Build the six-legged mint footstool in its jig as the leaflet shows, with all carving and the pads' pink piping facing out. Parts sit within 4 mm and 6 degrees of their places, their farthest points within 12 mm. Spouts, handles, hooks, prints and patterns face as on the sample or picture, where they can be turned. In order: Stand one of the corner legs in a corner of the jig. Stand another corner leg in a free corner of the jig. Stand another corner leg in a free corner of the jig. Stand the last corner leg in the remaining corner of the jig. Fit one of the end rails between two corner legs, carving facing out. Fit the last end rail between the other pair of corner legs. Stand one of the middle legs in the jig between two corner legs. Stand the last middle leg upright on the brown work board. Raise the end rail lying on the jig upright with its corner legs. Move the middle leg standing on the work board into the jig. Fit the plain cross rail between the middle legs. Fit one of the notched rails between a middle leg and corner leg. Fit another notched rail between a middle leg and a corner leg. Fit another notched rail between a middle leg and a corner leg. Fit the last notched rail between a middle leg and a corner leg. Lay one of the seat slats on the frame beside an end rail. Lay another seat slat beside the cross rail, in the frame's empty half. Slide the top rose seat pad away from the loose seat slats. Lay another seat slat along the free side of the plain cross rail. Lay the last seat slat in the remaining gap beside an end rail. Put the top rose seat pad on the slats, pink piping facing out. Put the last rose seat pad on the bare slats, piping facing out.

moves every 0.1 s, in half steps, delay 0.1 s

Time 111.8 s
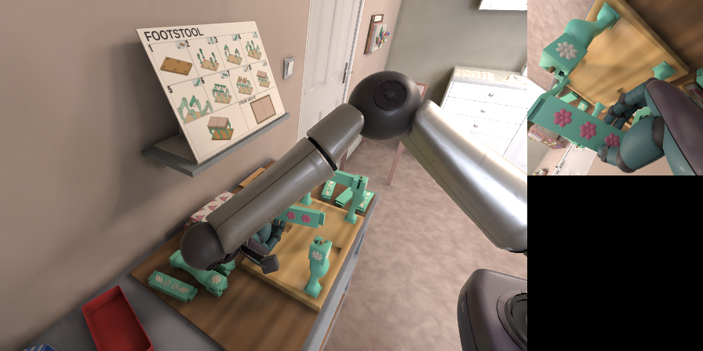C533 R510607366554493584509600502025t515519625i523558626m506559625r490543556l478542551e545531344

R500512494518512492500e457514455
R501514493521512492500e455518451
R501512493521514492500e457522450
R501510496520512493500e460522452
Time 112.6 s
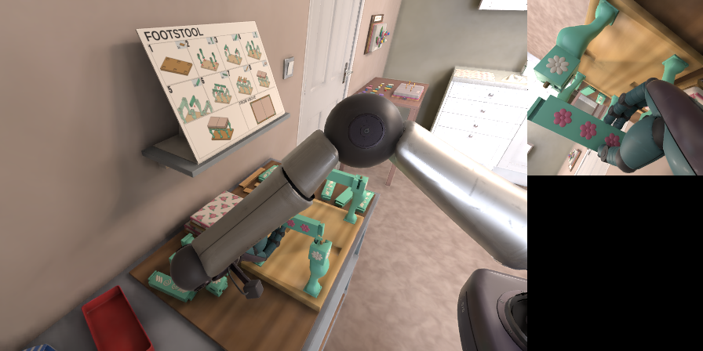C533 R510610364563475574517597519025t515519625i523558626m506559625r490543556l478542551e534535331

R503508500e491502483
R501508501e491502483
hold
hold
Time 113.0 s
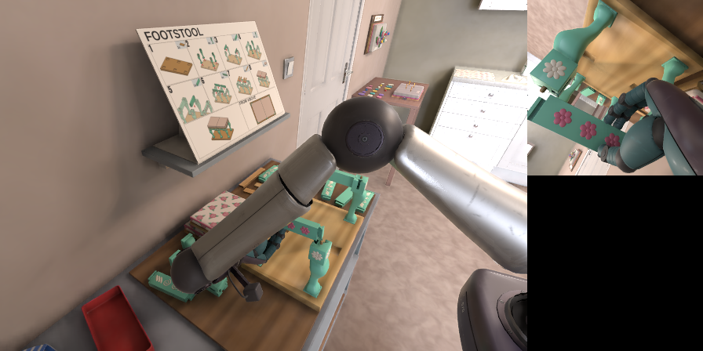C533 R510612364563475573517597519025t515519625i523558626m506559625r490543556l478542551e532535328

R503500500
hold
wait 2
R500498500499502499500
hold
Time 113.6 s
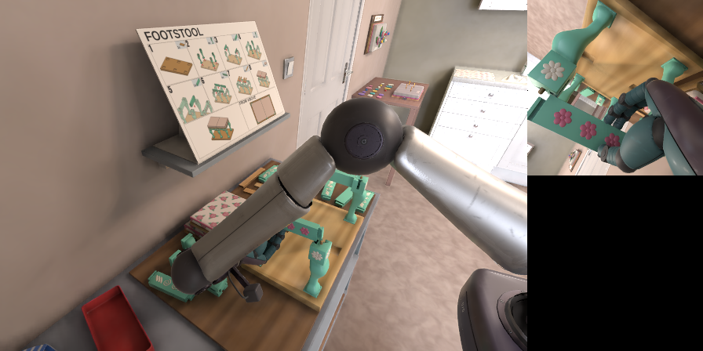C533 R510612364563475574517597519025t515519625i523558626m506559625r490543556l478542551e532535327

R499498499499504499500
R499498499497504500500
hold
hold
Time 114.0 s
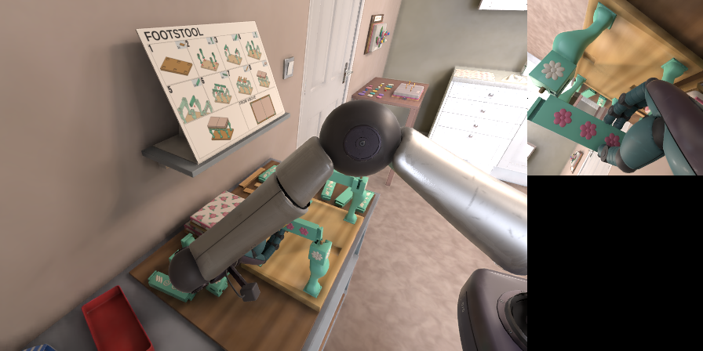C533 R510612364564475573518597518025t515519625i523558626m506559625r490543556l478542551e531536328

hold
R497500503500502500500
R495500506
R495502506503502503500
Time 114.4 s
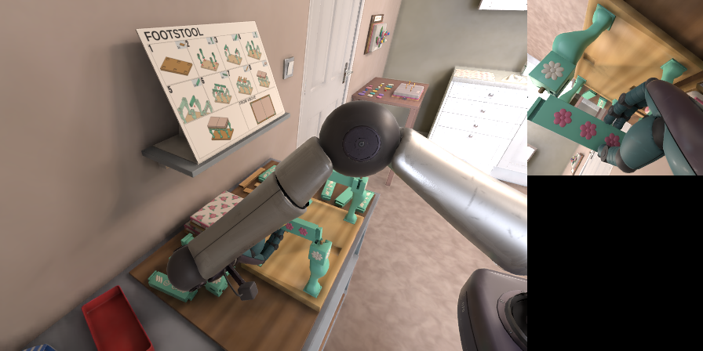C533 R509612364565476572518597517025t515519625i523558626m506559625r490543556l478542551e531536328

R500502503503502506500
R501502501506502508500
R503502500506500508500
R506502500
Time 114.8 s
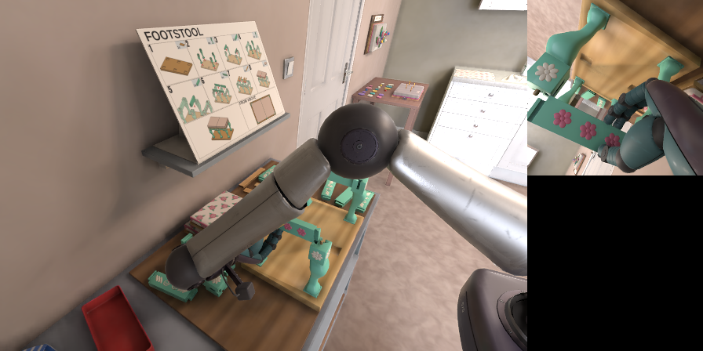C533 R509613364566476571516597518025t515519625i523558626m506559625r490543556l478542551e531537328

R506504500
R506506500
R503510500t502518496i499492497m499492496
R503512500
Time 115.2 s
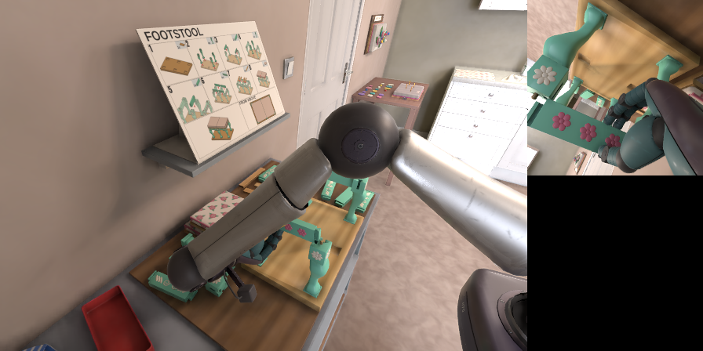C533 R509613364567476571513597520025t514518625i523557625m506559625r490543556l478542551e531537328

R501514499499500501500
R501512499t503521496
hold
hold
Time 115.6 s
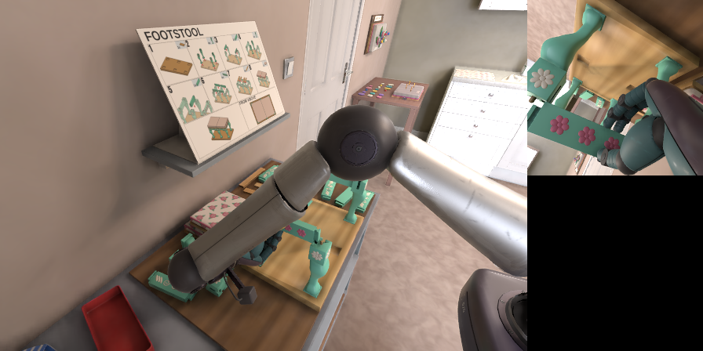C533 R509615364567476570513597521024t513514625i523553624m505554623r490543556l478542551e531538328

hold
R503500500
R503492500
R503486500
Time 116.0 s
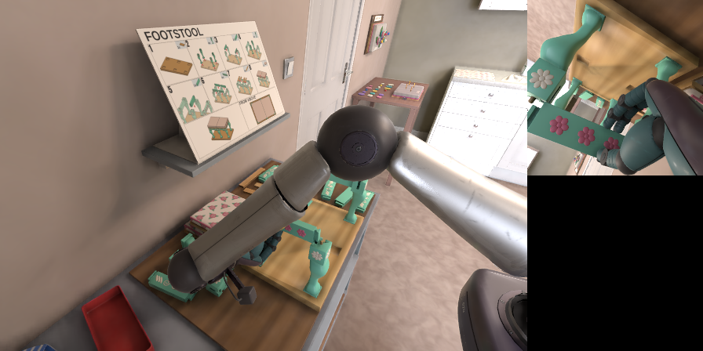C533 R509614364567476571513597520024t514514625i523552624m505554623r490543556l478542551e531538328

R503484500
R503482500500502500500
R503482500t502519496i499494497m500493497
Rt502521495i499493498m500489497
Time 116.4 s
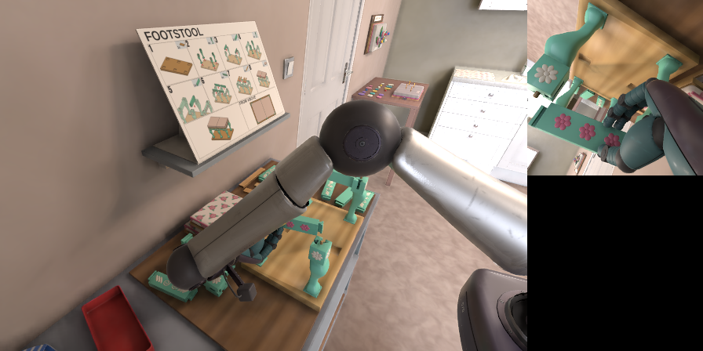C533 R509612364567477570513597520023t515519625i523554624m506559625r490543556l478542551e531536327

R501492501
hold
hold
hold
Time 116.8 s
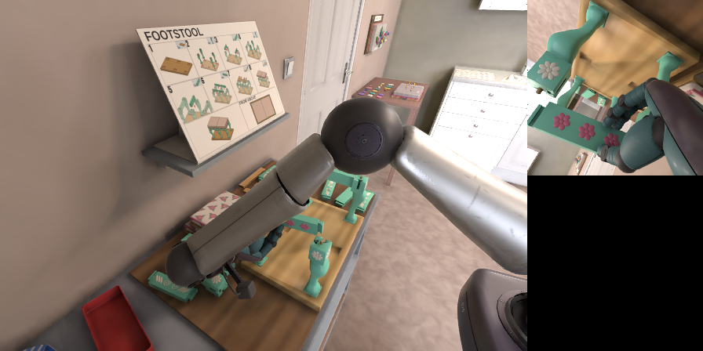C533 R509611364567477570513597520022t515519625i524554625m506560626r490543556l478542551e532535327

R499494501494508503500
R496490502488516508500
R493488502481522509500e506498511
R493488502481524509500e504496501
R494494500485518508500
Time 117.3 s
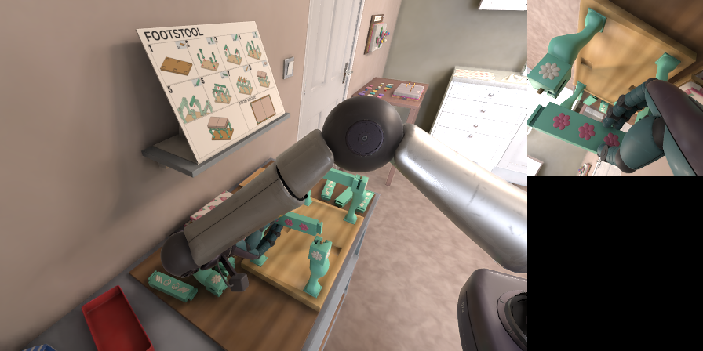C533 R508610364573483566511598513022t515519625i524554625m506560626r490543556l478542551e533535329

R499502499
R503506500
R503508500500500500500
R501508501
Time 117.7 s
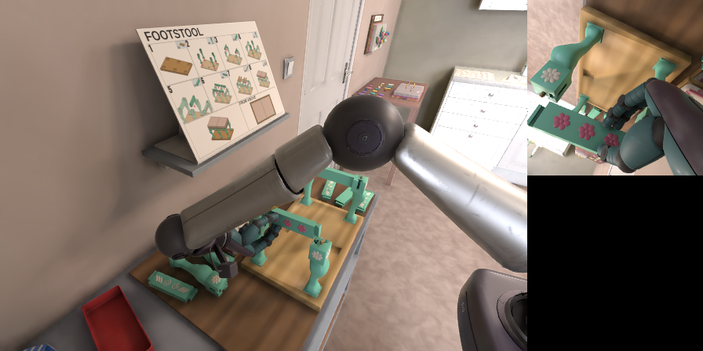C533 R507610364578489561509599506022t515519625i524554625m506560626r490543556l478542551e533535329

R501508501
R503506500
hold
hold
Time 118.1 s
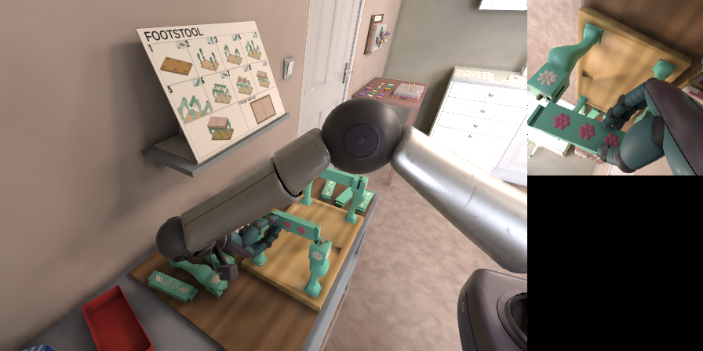C533 R507612364578489562509599506022t515519625i524554625m506560626r490543556l478542551e532536329

hold
R497498503499500501500
R495498506497502503500
R495500506497502506500
R499502501502500507500
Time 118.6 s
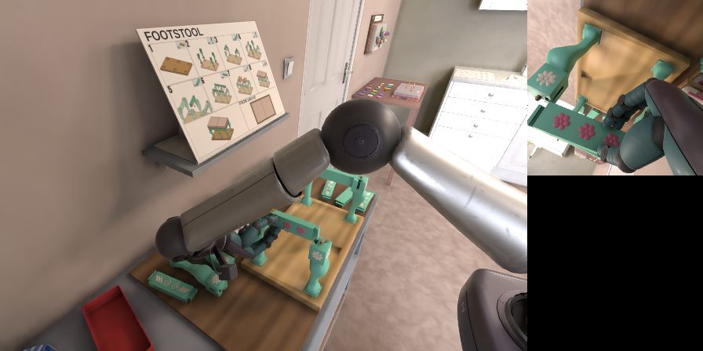C533 R507612364578490561508599506022t515519625i524554625m506560626r490543556l478542551e532536329

R501502501505500510500
R503502500506500508500
hold
R504502498
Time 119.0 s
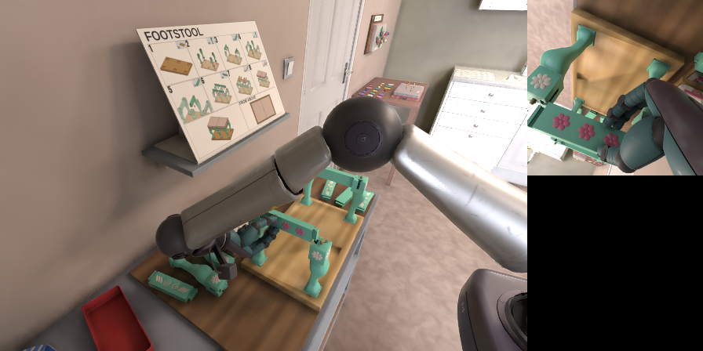C533 R506612364579493561504600507022t515519625i524553625m506560626r490543556l478542551e533535329

R504506498
R504510498
R503512500
R503512500
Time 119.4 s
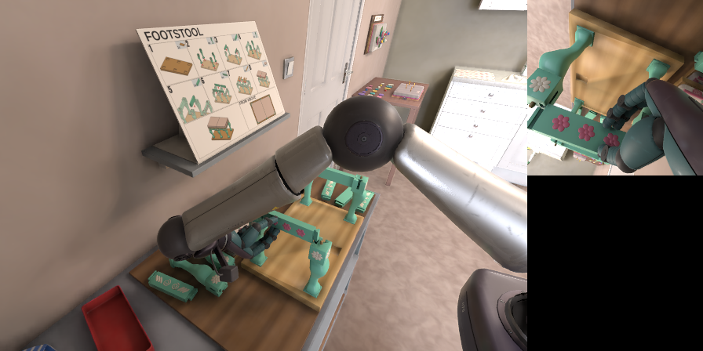C533 R507613364579493561503600508022t515519625i523553625m506560626r490543556l478542551e533535329

hold
hold
hold
hold
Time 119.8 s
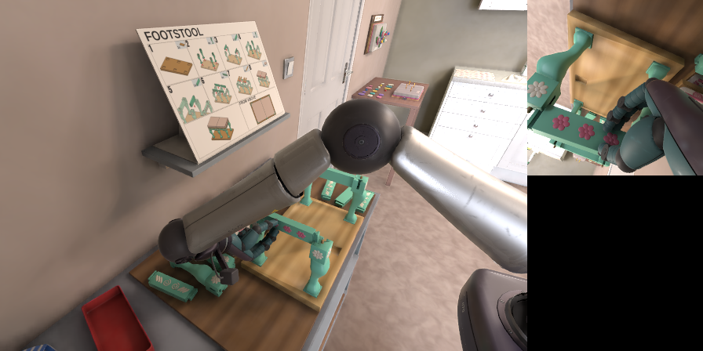C533 R507615364579493561503600508017t515521624i522548622m506559627r490543556l478542551e532536329

hold
R503492500t501517497i500502501m500491495r500500501l500499501
R503484500t501512498i501509502m500497497r500499502
R503482500t500496500i502524503m500516499r500498505l501497505
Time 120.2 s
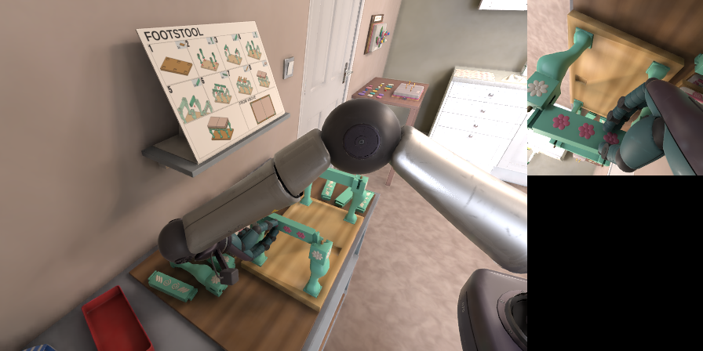C533 R507615364579493561503600508017t515522624i522548622m506560627r490543556l478542551e532536329

Rt499486500i501529502m500521498r500498509l501498508
R503494500t499482500i500522501m499521498r500498507
Rt500489500i500516500m500512499
Ri500508500m500503500r500500502
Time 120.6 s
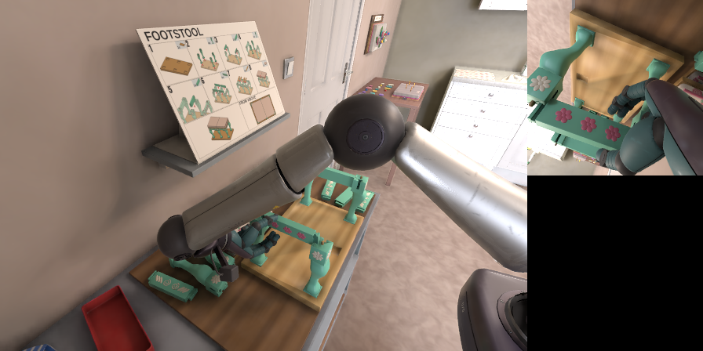C533 R507613364579493561503600508054t515511624i523577625m506583625r490540565l478539559e533534329

hold
Rt500501500m500499500r500500501
hold
hold
R486500477
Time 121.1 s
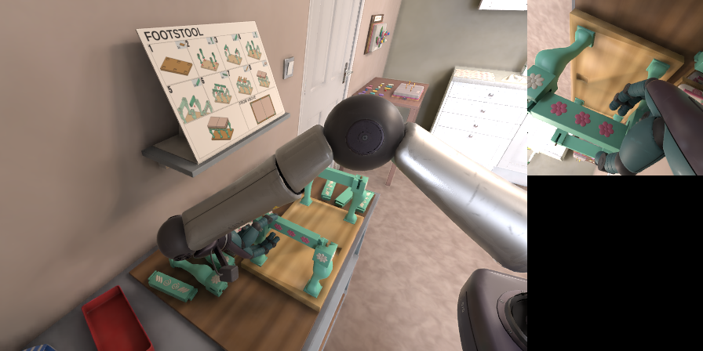C533 R507613364579493561503600508058t515510624i524583625m507583625r490540566l479539559e533534329

R473502456501498499500t500494500i500505500m500506500
R469504450500492492500t500486500i500514500m500514500
R478502458499484480500
R486500471497474473500
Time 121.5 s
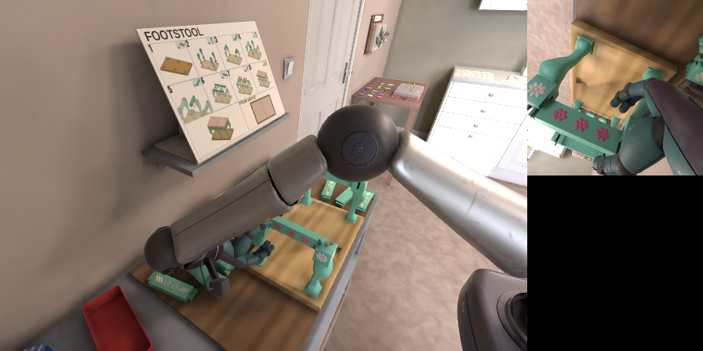C533 R503613358577491563505600508076t515502624i524593626m507592625r490540566l479539559e530537326

R490498475496468469500t500497500
R493496478494464468500
R496494480491464468500
R498490482491464468500
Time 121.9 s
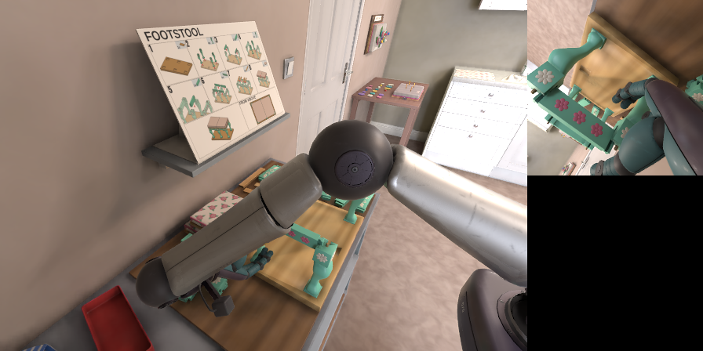C533 R500613354564481574520598508086t515496624i524597625m507597625r490540566l479539559e527540320

R498486485490464469500
R498484485490464469500
R499484486490464469500
R502482489490464466500
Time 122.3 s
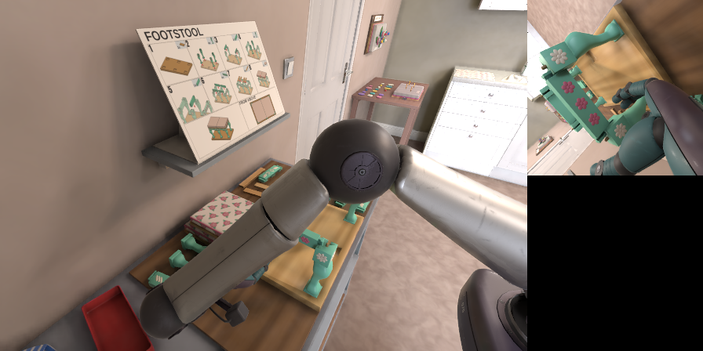C533 R499611352542475587536593509086t515496624i524597625m507597625r490540566l479539559e527538316

R504480487490466466500
R505478488490466466500
R505476491489468465500
R507476493490468464500
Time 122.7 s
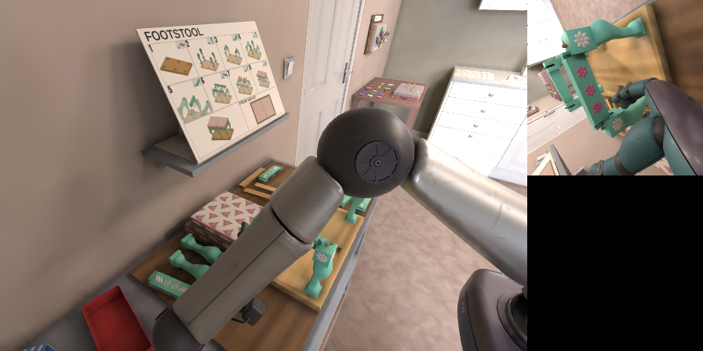C533 R498607349515474595553584514086t515496624i524597625m507597625r490540566l479539559e528533314

R508474494490468464500
R511474494493470464500
R511474497493470464500
R513474495494470462500
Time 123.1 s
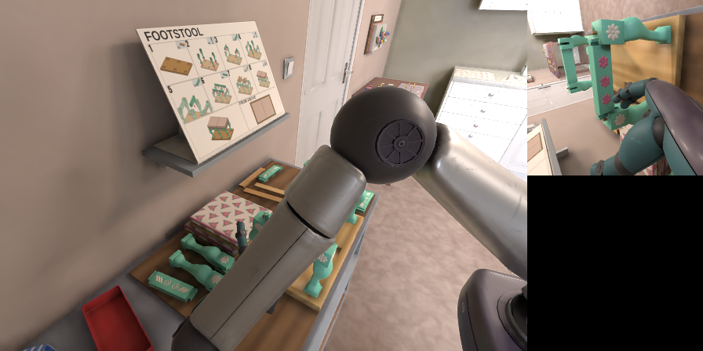C533 R498603348492479597567571521086t515496624i524597625m507597625r490540566l479539559e531528312

R513474498494470462500
R515472498495472461500
R517474499495472461500
R517474502497472459500
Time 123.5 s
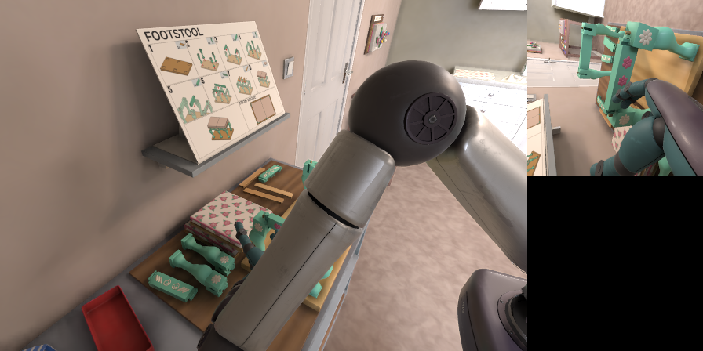C533 R499599348471486595577555532086t515496624i524597625m507597625r490540566l479539559e534522311

R519474503498472460500
R519476503498472460500
R520476505501472460500
R520478505501472460500
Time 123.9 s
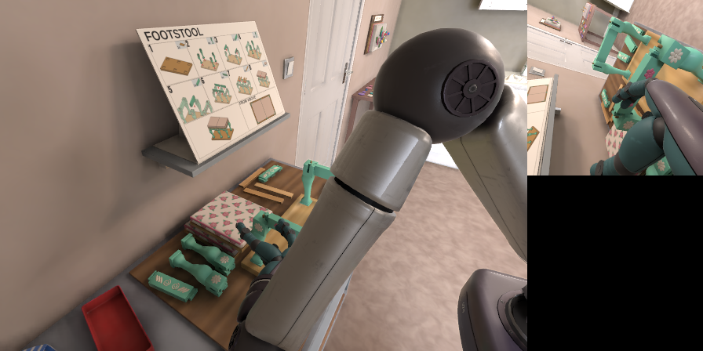C533 R501595348453496588581537545086t515496624i524597625m507597625r490540566l479539559e539515311

R522480506501472460500
R522480506503472462500
R522482506503474462500
R519484506503476467500
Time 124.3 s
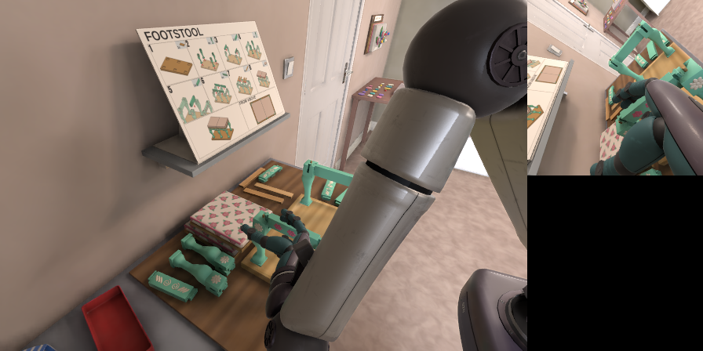C533 R503592348439508579579517559086t515496624i524597625m507597625r490540566l479539559e544509310

R516488506502480474500
R512494505501488484500
hold
hold
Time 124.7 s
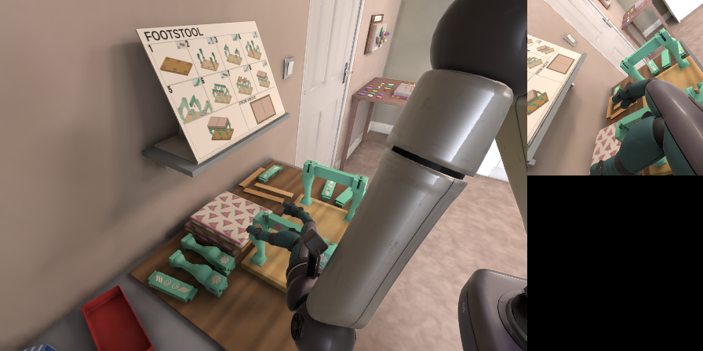C533 R505591349433516572574505568086t515496624i524597625m507597625r490540566l479539559e549505310

hold
R506496503501494493500
R509492505501488484500
R515490508502480474500
R519488509503476470500
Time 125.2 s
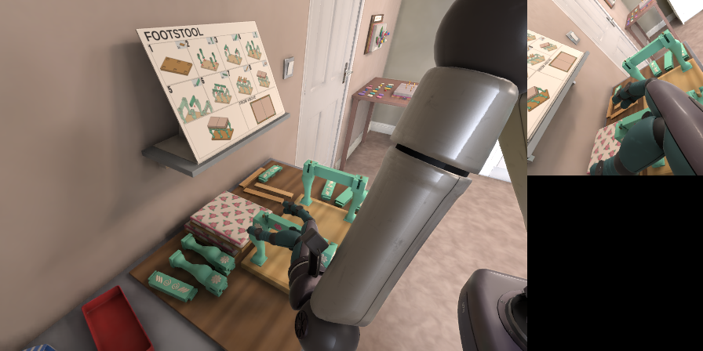C533 R505591349432518571572503569086t515496624i524597625m507597625r490540566l479539559e550504310

R520490510504472466500
R520490510503472464500
R519492512503470464500
R519492512503470464500
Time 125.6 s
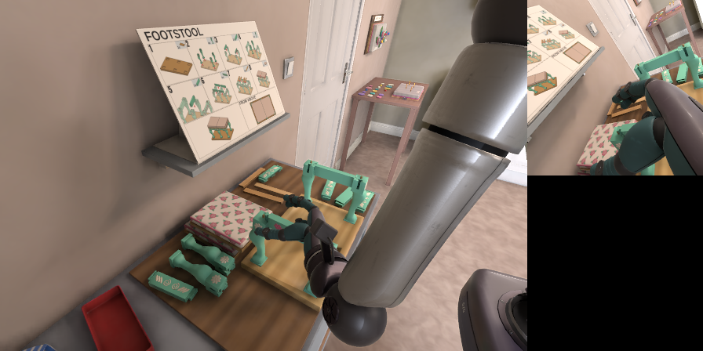C533 R508590350426531560559488580086t515496624i524597625m507597625r490540566l479539559e557498310

R518494513503470464500
R518494513503470464500
R518496513501470463500
R518498513501470463500
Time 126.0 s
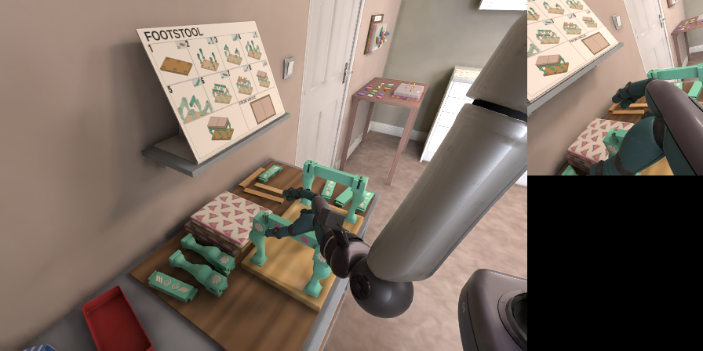C533 R510589352424544549543477587086t515496624i524597625m507597625r490540566l479539559e567493310

R518498513501470463500
R516500512501470466500
R516500515501470466500
R515502513501470466500
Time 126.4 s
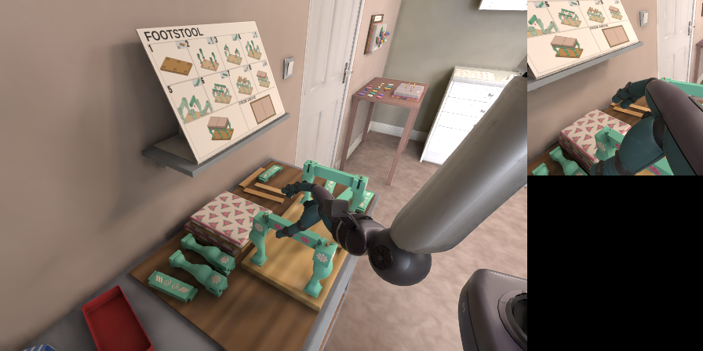C533 R512590353428560536520469593086t515496624i524597625m507597625r490540566l479539559e578488309

R513502515500468465500
R512504514500468465500
R512504514500470465500
R511506515500470465500
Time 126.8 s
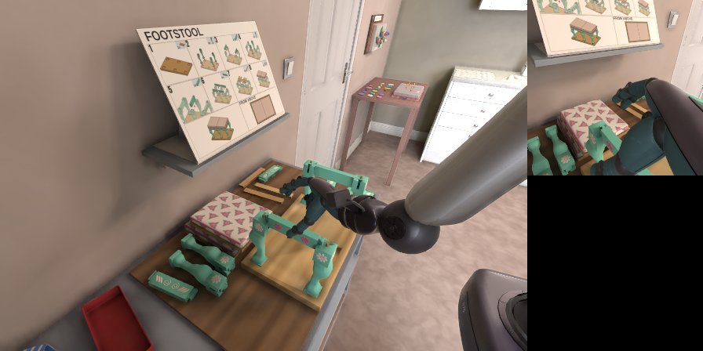C533 R515591355436573524497466594086t515496624i524597625m507597625r490540566l479539559e588485306

R511508515500470465500
R511508515500468465500
R508508515501468466500
R508512515501468466500
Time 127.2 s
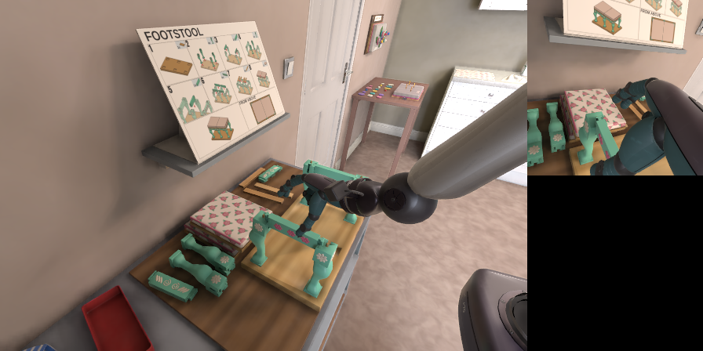C533 R516593357450585514473469591086t515496624i524597625m507597625r490540566l479539559e594484304

R506512514501470466500
R506514514500468465500
R505516513500468465500
R505518515501468466500
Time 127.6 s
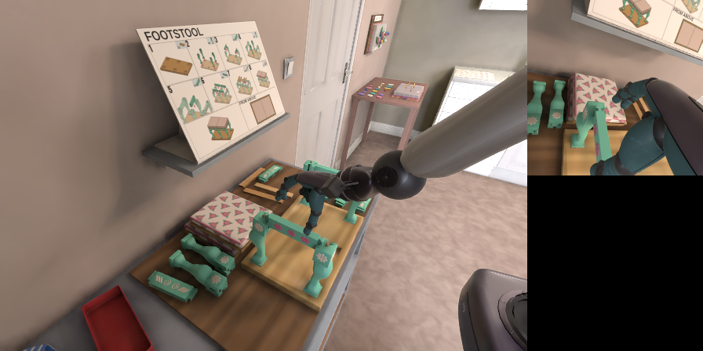C533 R518595359466594507451477584086t515496624i524597625m507597625r490540566l479539559e595484304

R503518514501468469500
R503520511500470470500
R502520507500474473500
R502518504500478479500
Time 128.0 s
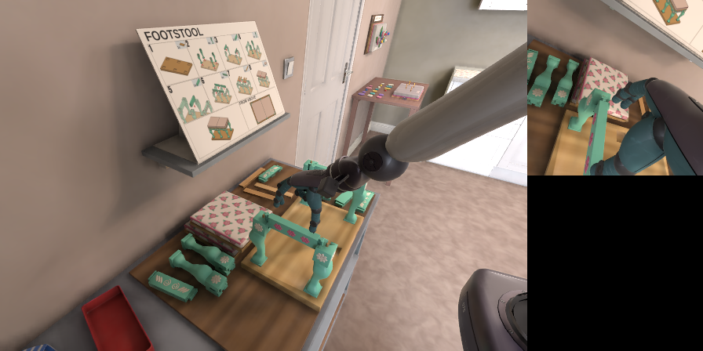C533 R519599361485599503432488572086t515496624i524597625m507597625r490540566l479539559e592484307

R500512503501486487500
hold
hold
hold
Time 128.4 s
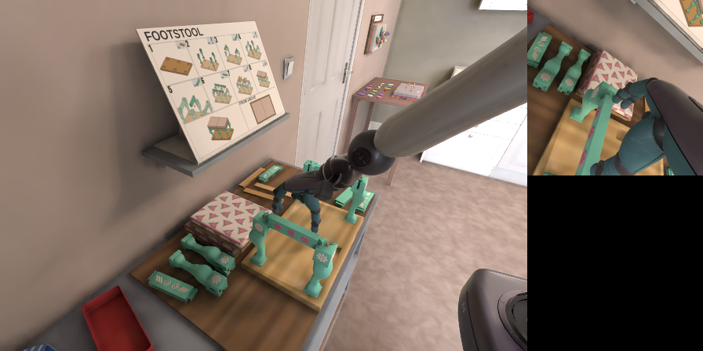C533 R519602362497600502423496564086t515496624i524597625m507597625r490540566l479539559e590485310

R501504499500500500500
R501508499501498499500
R501512499
R500512500
R497512500
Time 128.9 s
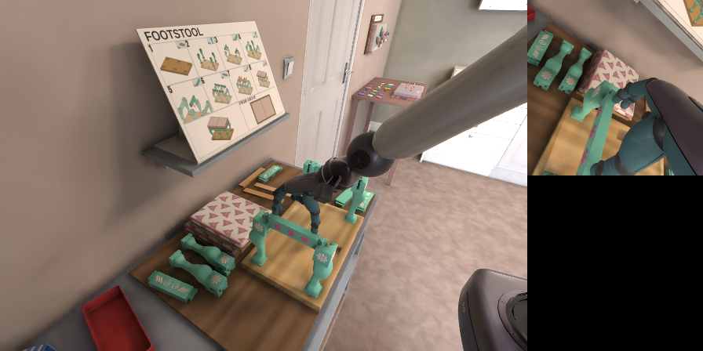C533 R519603362497600502422497563086t515496624i524597625m507597625r490540566l479539559e589485310

R494514503
R492514506
R493514507
R492516506
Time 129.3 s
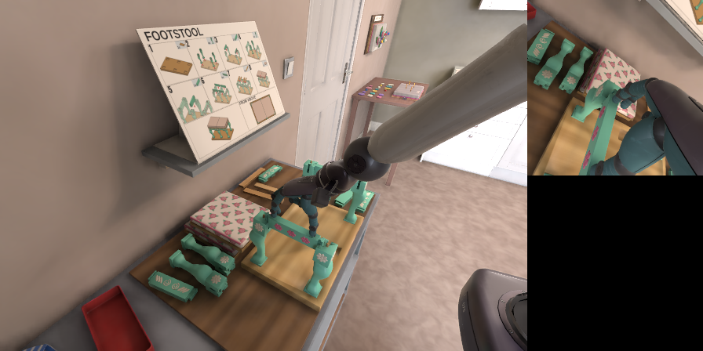C533 R518605363498600502422497563087t515495624i524597625m507597625r490540566l479539559e587486312

R492518506
R493514505500500503500t501504501
R497508503
Rt501505501
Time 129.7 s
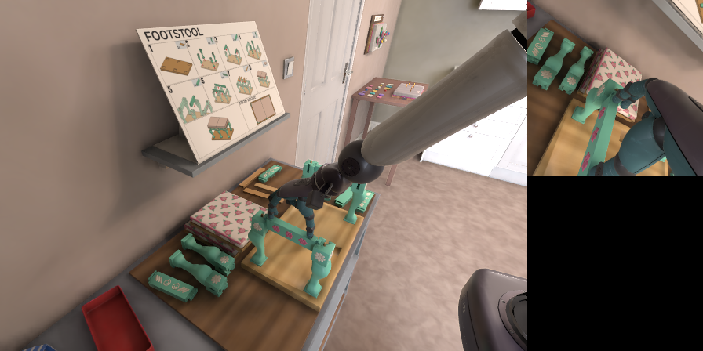C533 R517607364497600502422497563088t515494624i523597625m507597625r490540566l479539559e584487314

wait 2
Ri501500500
hold
R501504501
R497508503500500497500t500501500
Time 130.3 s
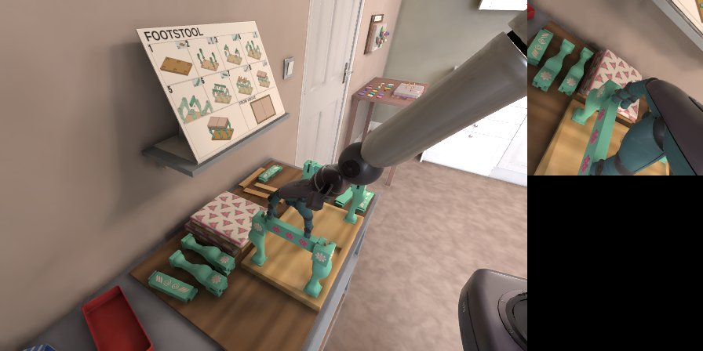C533 R517608364496600502422496563085t515498625i524597625m507597625r490540566l479539559e585487315

R496512504
R494514503
R496514504499500499500t500500501
R497516503
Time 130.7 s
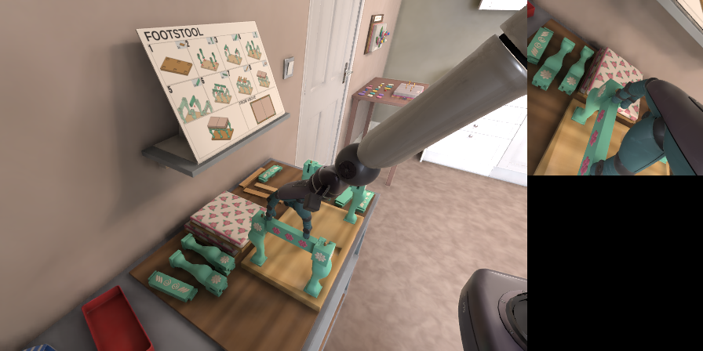C533 R516609364498600502422497563085t515497624i524596626m507597625r490540566l479539559e583488316

R499516501i500501500
Rt500503500
Rt500504501i499498500m500498500
Rt500510502i499495501m500495501r500500498l500500498
